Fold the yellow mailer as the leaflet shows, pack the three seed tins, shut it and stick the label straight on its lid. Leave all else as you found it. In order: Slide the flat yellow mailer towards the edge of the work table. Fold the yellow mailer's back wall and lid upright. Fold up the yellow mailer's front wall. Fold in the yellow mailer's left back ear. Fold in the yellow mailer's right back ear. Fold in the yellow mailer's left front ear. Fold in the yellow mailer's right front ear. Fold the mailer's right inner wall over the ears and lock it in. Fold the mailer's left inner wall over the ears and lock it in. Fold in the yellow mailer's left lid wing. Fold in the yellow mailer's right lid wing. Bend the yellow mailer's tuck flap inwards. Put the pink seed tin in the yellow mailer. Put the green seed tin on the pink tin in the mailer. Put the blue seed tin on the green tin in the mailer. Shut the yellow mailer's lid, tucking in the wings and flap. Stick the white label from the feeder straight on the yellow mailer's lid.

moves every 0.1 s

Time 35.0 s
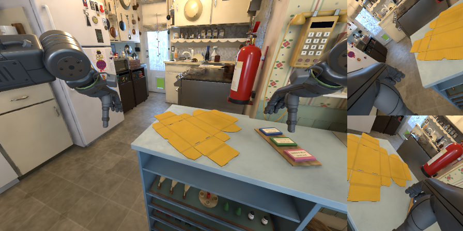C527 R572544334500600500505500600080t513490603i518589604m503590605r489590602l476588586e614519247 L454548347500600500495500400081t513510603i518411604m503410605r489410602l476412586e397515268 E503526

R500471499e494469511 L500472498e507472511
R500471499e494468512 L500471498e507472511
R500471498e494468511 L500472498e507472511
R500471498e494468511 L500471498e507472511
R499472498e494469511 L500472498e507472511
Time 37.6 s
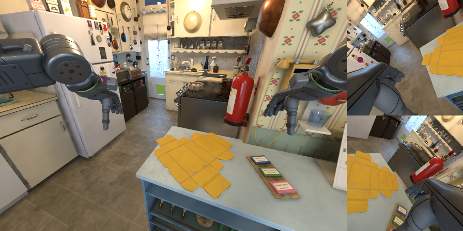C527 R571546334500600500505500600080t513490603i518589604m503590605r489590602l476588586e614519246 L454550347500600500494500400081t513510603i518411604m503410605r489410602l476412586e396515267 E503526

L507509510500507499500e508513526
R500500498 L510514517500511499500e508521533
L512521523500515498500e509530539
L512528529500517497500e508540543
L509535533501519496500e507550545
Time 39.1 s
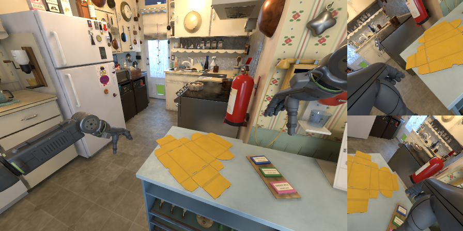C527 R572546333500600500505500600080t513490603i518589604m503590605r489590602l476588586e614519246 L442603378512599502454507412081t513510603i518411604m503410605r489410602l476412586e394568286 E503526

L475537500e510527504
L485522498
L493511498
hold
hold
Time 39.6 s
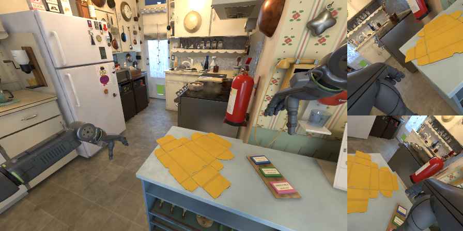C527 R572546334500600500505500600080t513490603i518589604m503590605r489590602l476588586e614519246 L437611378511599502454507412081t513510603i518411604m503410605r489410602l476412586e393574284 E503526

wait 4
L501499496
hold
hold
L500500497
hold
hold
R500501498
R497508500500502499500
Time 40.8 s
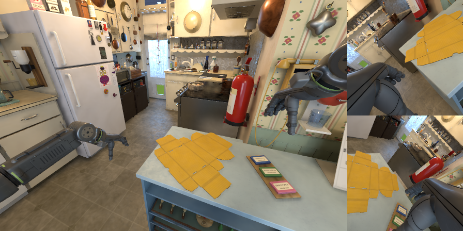C527 R572546334500600500505500600080t513490603i518589604m503590605r489590602l476588586e614519246 L437611378511599502454507412081t513510603i518411604m503410605r489410602l476412586e393574284 E503526

R492524505499506497500e488497526
R484546510498511494500e484499538
R474570513498515492500e478503552
R463590513501516492500e473510563
R451604507504514494500e469518570
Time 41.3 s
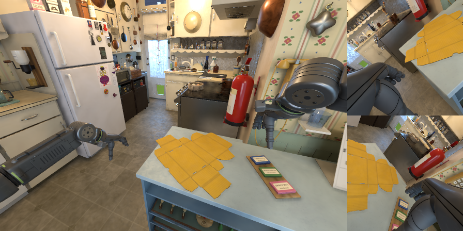C527 R565564338508600497519501598080t513490603i518589604m503590605r489590602l476588586e610520256 L437611378511599502454507412081t513510603i518411604m503410605r489410602l476412586e393574284 E503526

R440610497508509499500e466528573
R432607484509505506500e466536570
R430596474509501512500
R435579468507499515500
R448558469505498515500
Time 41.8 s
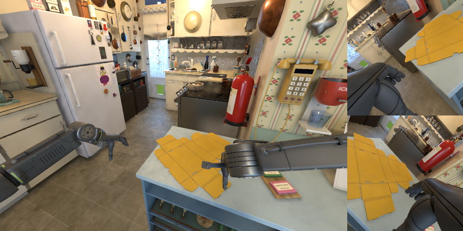C527 R542602334503600507527493596080t513490603i518589604m503590605r489590602l476588586e600530278 L437611378511599502454507412081t513510603i518411604m503410605r489410602l476412586e393574284 E503526

R465536476502498511500
hold
hold
hold
R500502498
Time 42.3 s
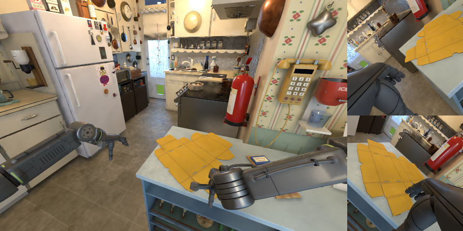C527 R533610329494599509526493596080t513490603i518589604m503590605r489590602l476588586e597536284 L437611378511599502454507412081t513510603i518411604m503410605r489410602l476412586e393574284 E503526

hold
hold
E493502
E472508
E439518
E405528
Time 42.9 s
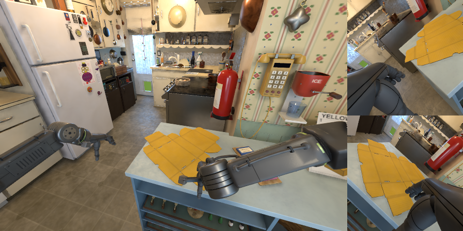C529 R519610333492599508513493599080t513490603i518589604m503590605r489590602l476588586e589536297 L417610368511599503466507406081t513510603i518411604m503410605r489410602l476412586e386573269 E495528

E379536
E368539
E375537
E398530
E435519
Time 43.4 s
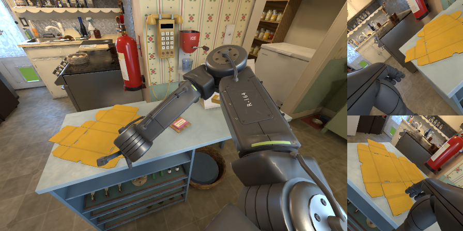C539 R456606326489599502453493588080t513490603i518589604m503590605r489590602l476588586e534532337 L353606296507599509527507404081t513510603i518411604m503410605r489410602l476412586e385570198 E459539

hold
hold
hold
hold
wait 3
B504504494
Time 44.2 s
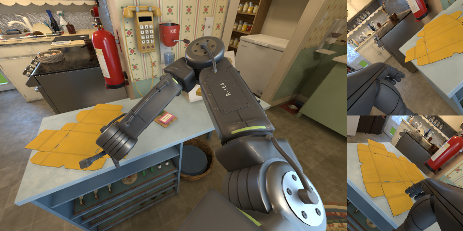C540 R449606323489599501447493585080t513490603i518589604m503590605r489590602l476588586e526532339 L348606285506599510534507406081t513510603i518411604m503410605r489410602l476412586e387570189 E455540

B511512483
R500501499 B521522468
B529530456
B537537445
B542543438
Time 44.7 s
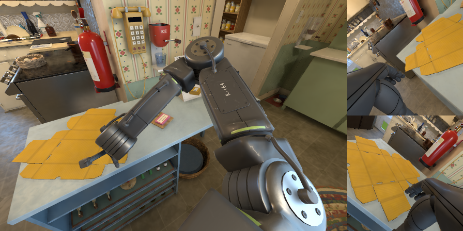C540 R448606323489599501447493585080t513490603i518589604m503590605r489590602l476588586e525532340 L348606286506599510534507406081t513510603i518411604m503410605r489410602l476412586e387570190 E455540

B546546432
B548547430
B547546430
B544544434
B540539441
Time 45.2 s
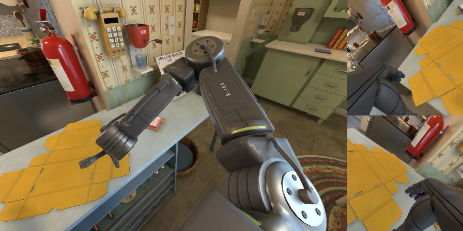C540 R449606323490599501447493585080t513490603i518589604m503590605r489590602l476588586e526532340 L348606286507599510534507406081t513510603i518411604m503410605r489410602l476412586e388570190 E455540

B533533451
B524526463
B516517475
hold
hold
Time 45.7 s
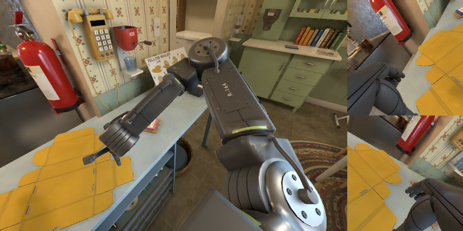C540 R450606326490599501447494585080t513490603i518589604m503590605r489590602l476588586e529532343 L349607289507599509534507406081t513510603i518411604m503410605r489410602l476412586e389569195 E455540

hold
hold
hold
hold
hold
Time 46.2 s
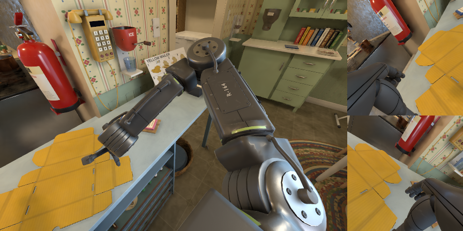C540 R449606326490599501447494585080t513490603i518589604m503590605r489590602l476588586e527532343 L348606289506599510534507406081t513510603i518411604m503410605r489410602l476412586e388570196 E455540

hold
hold
hold
hold
hold
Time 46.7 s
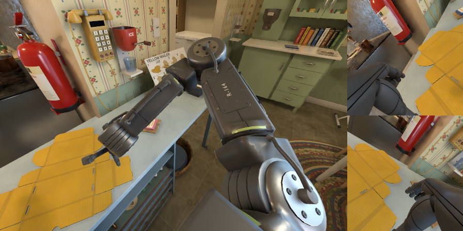C540 R449606326489599501447493585080t513490603i518589604m503590605r489590602l476588586e527532344 L348606289506599510534507406081t513510603i518411604m503410605r489410602l476412586e387570195 E455540

hold
hold
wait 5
R498518505497502500500 L503517505498500499500
R493536511495505499500 L503535511496501497500
R489551516493507498500e471531502 L503551517493502496500
